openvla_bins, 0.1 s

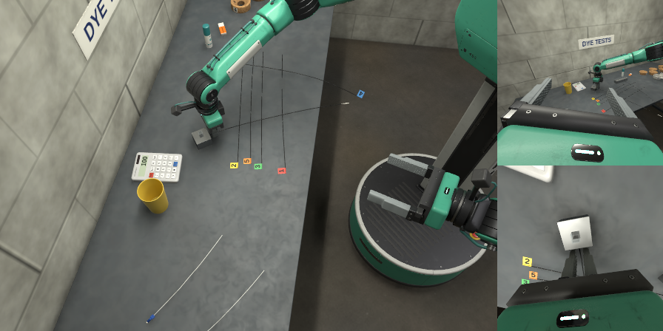R -113 -110 1335, 7 51 86, -43 -76 48, 14. L 261 23 798, -86 -37 36, 52 -57 64, 110. Camera 1963, -6 -51 -86

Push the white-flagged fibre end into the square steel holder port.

128 125 123 128 127 128 31 128 128 128 128 128 128 255
